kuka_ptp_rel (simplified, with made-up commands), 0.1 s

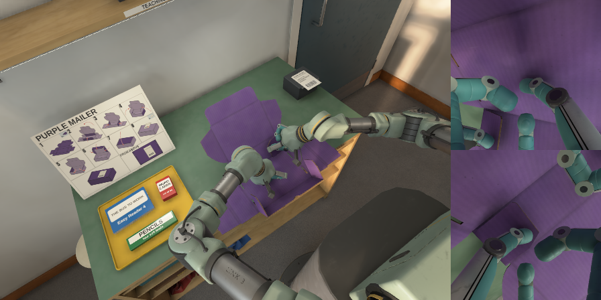R joints 49 32 -64 105 58 -77 55, 578 -72 880, 54 34 -77, 65 40 64, 10, tips 0 1 146, 16 10 109, -16 9 108. L joints 66 25 -87 91 98 -73 9, 493 7 835, 1 -40 -91, -27 88 -39, 10, tips 0 -1 146, 16 -9 108, -17 -9 108. Torso joints 408. Base. Camera 158 291 1670, 54 -21 -82, -53 -84 -13

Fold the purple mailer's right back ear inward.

R: PTP_REL {A1 -0.06, A2 -0.44, A3 -0.07, A4 -0.82, A5 -0.38, A6 0.39, A7 -0.25}
R: GRIP(10.0)
L: GRIP(19.0)
